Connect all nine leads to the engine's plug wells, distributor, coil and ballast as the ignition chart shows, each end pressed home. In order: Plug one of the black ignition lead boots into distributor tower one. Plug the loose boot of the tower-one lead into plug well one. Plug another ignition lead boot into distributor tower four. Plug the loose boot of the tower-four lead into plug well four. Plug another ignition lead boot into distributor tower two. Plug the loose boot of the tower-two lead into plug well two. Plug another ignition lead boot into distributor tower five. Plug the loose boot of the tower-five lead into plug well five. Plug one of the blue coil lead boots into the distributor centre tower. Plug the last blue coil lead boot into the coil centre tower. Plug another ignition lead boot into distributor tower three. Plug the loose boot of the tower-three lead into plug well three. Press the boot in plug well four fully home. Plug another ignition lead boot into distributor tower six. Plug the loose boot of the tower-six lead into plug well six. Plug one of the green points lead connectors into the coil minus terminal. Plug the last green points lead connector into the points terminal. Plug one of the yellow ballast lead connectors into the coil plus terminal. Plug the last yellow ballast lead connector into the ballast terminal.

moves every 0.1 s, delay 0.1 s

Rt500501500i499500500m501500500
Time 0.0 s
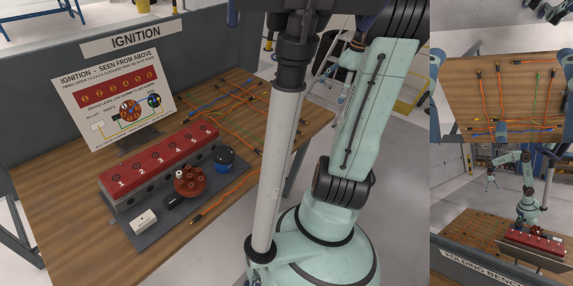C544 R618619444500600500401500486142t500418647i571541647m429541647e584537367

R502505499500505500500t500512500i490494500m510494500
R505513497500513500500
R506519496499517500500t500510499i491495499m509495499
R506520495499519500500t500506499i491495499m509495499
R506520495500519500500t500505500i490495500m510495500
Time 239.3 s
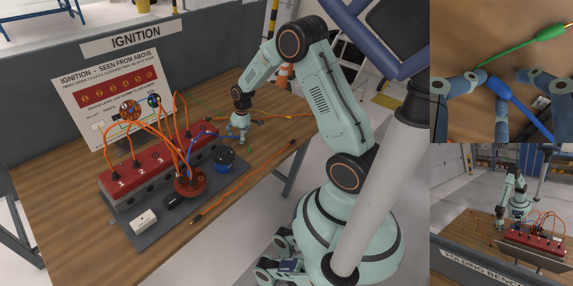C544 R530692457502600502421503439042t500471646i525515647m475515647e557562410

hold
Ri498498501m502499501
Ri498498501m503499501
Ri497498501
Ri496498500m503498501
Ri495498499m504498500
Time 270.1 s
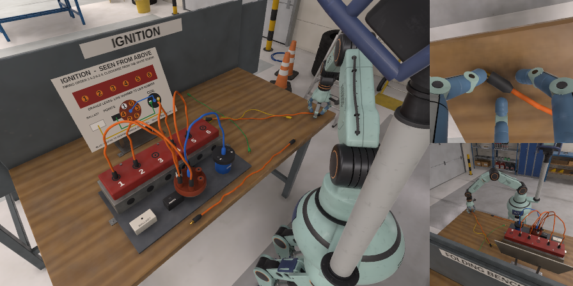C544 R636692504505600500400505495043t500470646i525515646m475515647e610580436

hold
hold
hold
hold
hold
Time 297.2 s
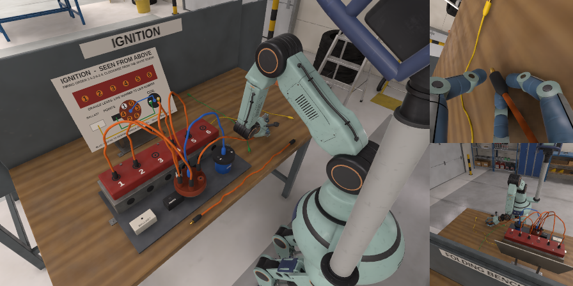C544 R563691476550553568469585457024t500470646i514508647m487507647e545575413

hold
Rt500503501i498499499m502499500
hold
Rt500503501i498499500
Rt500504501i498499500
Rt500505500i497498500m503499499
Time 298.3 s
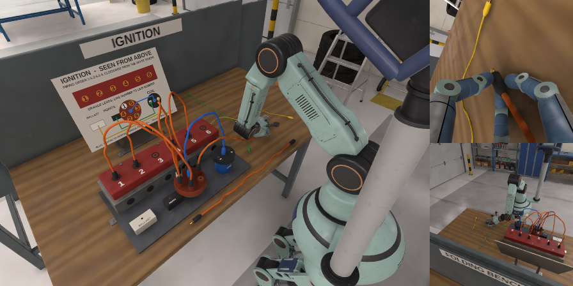C544 R563691476550553568469585457015t500481648i512507647m488508647e545575413

hold
hold
hold
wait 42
R500499500t500501500i500499500m499498500
R499491500t500506497i493495496m506494496
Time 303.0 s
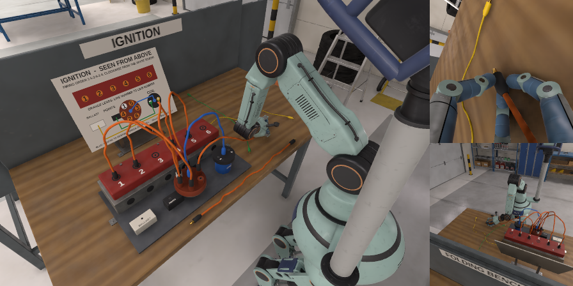C544 R563691476550553568469585457015t500483647i513509647m488509647e545575413

R498482499t500512495i486491492m513490492
R495471496500499500500t500516492i481488488m519488488
R490462491499498500500m519490488
R483458482498497501500m518490489
R478459474497496502500
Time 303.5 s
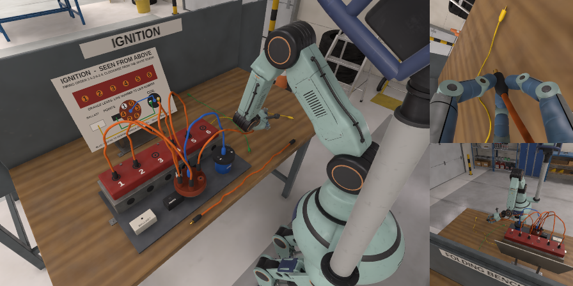C544 R559677472548554569469584455012t500484646i511507646m489507646e549565406

R476462469497495503500
R475464466496495503500
R476465464496495503500
R476466463496494504500
R476466462495494504500
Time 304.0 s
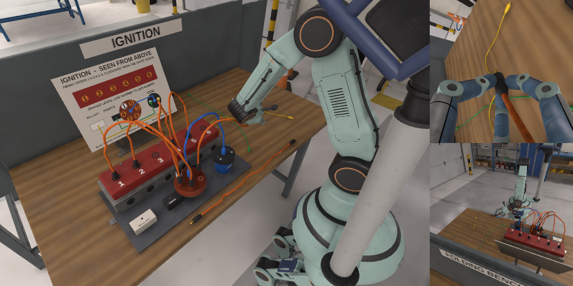C544 R546657454538561570469579447011t500484646i511507646m489507646e559547385

R477466463495494504500i483489489m518491489
R476465465495494504500
R476464467495494504500
R475461469495495503500
R475460471495496503500
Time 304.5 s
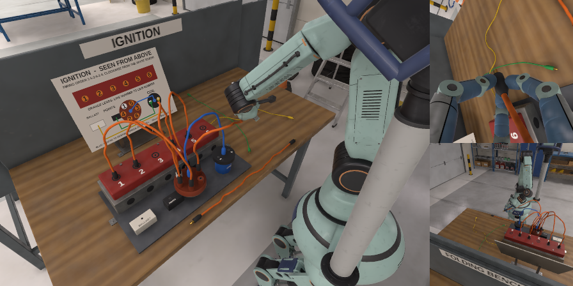C544 R533638435524570568471572437011t500484646i511507646m490507646e576537369

R475459472494496503500
R475458473493496502500
R476458473492496502500
R476457474490496502500m518492489
R476456476489495503500
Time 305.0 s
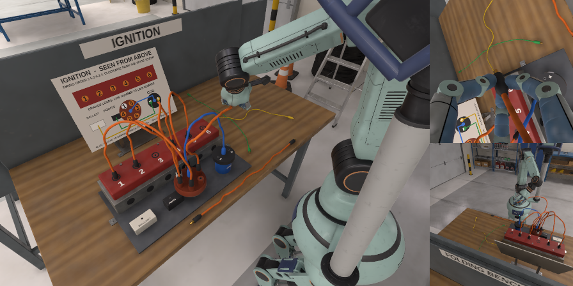C544 R520615419515579560473561426011t500484646i511507646m490507646e588534364

R475456480489494505500
R471456488489492507500
R466458496489491508500
R460467508490492508500
R455476517492492508500
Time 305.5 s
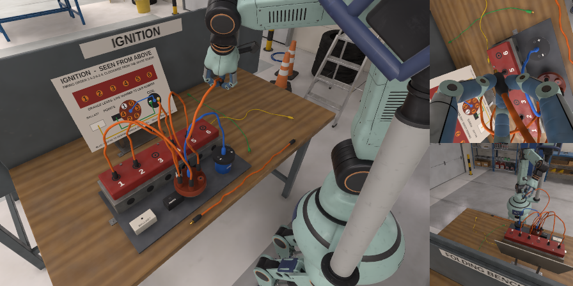C544 R503592411498590543478542412011t500484646i511507646m490507646e589534363

R452487522493492506500
R451495524493492505500
R450505523493492503500
R449512522493491502500
R451519520493491502500
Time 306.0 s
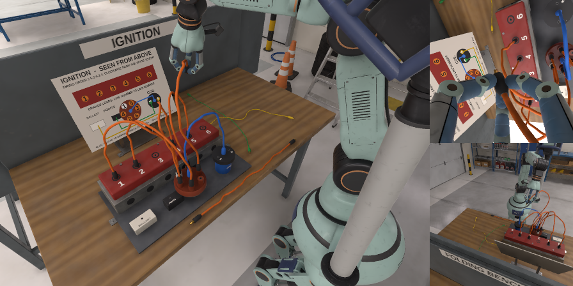C544 R474589423485595526492525404011t500484646i512507646m490507646e562543374

R453525518492491502500
R456531514492490501500
R458536512492490501500
R462541508491490501500
R466545505490490501500m518493489
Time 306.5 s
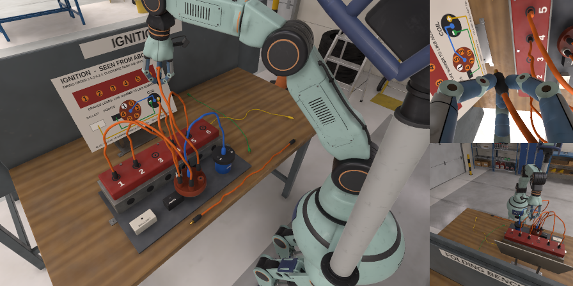C544 R450606430481598507510509401011t500484646i512507646m490507646e538563388

R471548499488491500500
R476550492487493499500
R485548483487497497500
R493544473486501494500
R502537465487505491500i481491489m517492490
